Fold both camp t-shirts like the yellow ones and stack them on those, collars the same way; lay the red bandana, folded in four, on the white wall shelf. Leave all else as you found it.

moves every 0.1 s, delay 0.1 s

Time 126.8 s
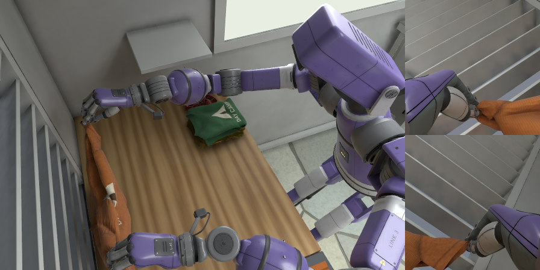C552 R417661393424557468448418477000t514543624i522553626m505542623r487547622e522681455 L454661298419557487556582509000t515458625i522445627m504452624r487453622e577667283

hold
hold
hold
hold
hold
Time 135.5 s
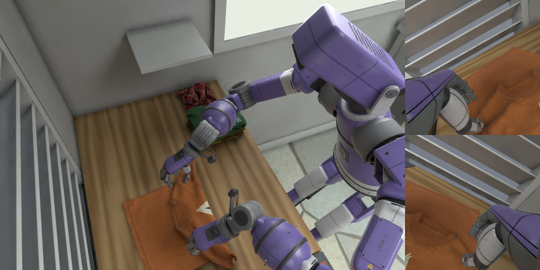C552 R477736384499599486404495474036t515521624i521573625m504572625r488573621e538705461 L497736335491599511593505535037t515479624i521427625m504427625r487427622e579684286

hold
hold
hold
R499502500 L498502501
R497505500499500502500 L495505503499500501500
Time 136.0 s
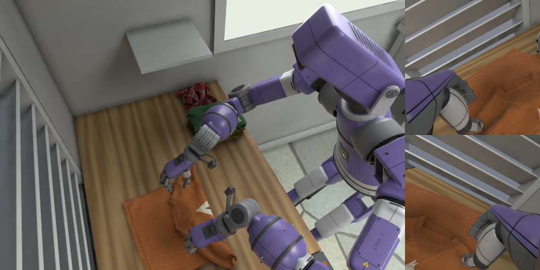C552 R476736382498599486404495474036t515521624i521573625m504572625r488573621e538706460 L496736336490599511593505536037t515479624i521427625m504427625r487427622e579685287

R495509500499500503500 L493509504499500502500
R494512500499500503500 L491512505499500503500
R494514500 L492514505499500503500
R496515500500500502500 L494515504499500502500
R498516499 L496516502
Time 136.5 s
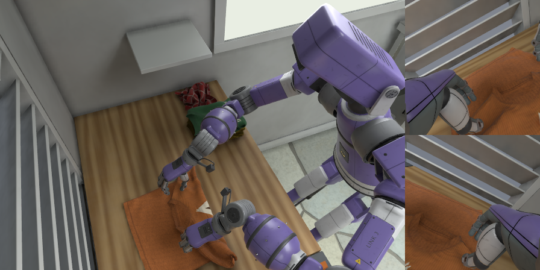C552 R473743382494599484404490474036t515521624i521573625m504572625r488573621e540708460 L492743338486599509593510536037t515479624i521427625m504427625r487427622e577689291

R499516499 L498517501
R499513500 L500513501e499503502
R500509500 L500509501
R500505500
R500502500 L500502500
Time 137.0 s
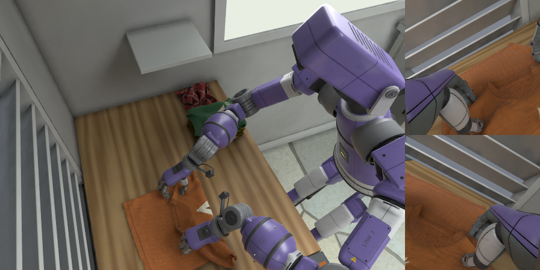C552 R473748382493599484404489474036t515521624i521573625m504572625r488573621e541710459 L491748339486599509593510536037t515479624i521427625m504427625r487427622e576691292

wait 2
Rt500499500
Rt500502500i500498500m500497500r500498500 Lt500497500i500503500m500502500r500503500
R501501501t500504500i500495500m500495500r500495500 L501501500t500495500i500505500m500505500r500505500
R502501501t500504500m500495500 L502501500i500505500r500505500
R503501501t500504500i500495500m500495500r500495500 L503502501t500496500i500505500m500505500r500505500
R503501501t500504500i500495500m500495500r500495500 L503501501t500496500i500505500m500505500r500505500
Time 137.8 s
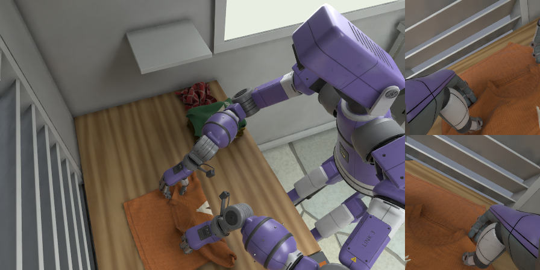C552 R474749382494599484404490474029t515524624i521569625m504568625r488569621e542710459 L492748339486599509593510536029t515475624i521432625m504431625r487432622e577691292

R503501501i500495500m500495500r500495500 L503501501t500496500i500505500m500505500r500505500
R503500501t500503500i500495500m500495500r500495500 L503501501t500496500i500505500m500505500r500505500
R503500501t500503500i500495500m500495500r500495500 L504501501t500496500i500505500m500505500r500505500
R503500501t499503500i500495500m500495500r500495500 L503500501t500496500i500505500m500505500r500505500
R503500501t499503500i500495500m500495500r500495500 L503500502t499497500i500506500m500505500r500505500
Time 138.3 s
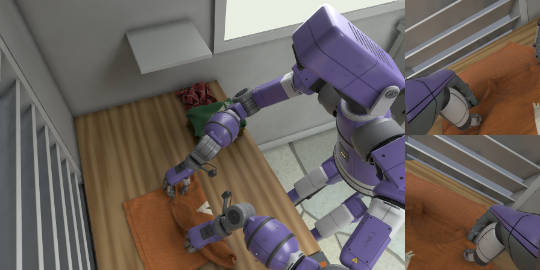C552 R475749383493599484404490474015t516530624i521561626m504560625r488561621e543711460 L494749339486599509593510536015t516469624i521439626m504439625r487440622e578692292

R503500501t500503500i500494500m500495500r500495500 L503500502t499497500i500506500m500505500r500505500
R503499501t500504501i500494500m500495500r500495500 L503499501t500496500i500506500m500505500r500505500
R502499501t500504500i500493499m500494499r500495500 L502499501t500496500i500507499m500505500r500505500
Rt500505500i500493499m500494500r500495500 Lt500496500i500507499m500505500r500505500
R501500500t500506500i500494499m500495500r500495500 L501500500t500495500i500506499m500506500r500506500
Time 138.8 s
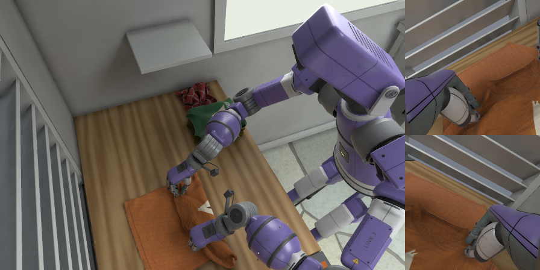C552 R477748383493599484404489474001t515536625i521552625m504551625r488553622e543711461 L495748340486599509593510536002t515464625i521448626m504447626r487448622e578692291

Rm500496500r500495500e498497502 Lt500494500m500506500
R500500500t500506500 L500500500t500492499m500505499
Rt500507499 Lt501486496i499508497m500505497
Rt500508499 Lt503469486i497518492m501510494
Rt501512495i499493497m501496498 Lt506455475i496526486m502514492
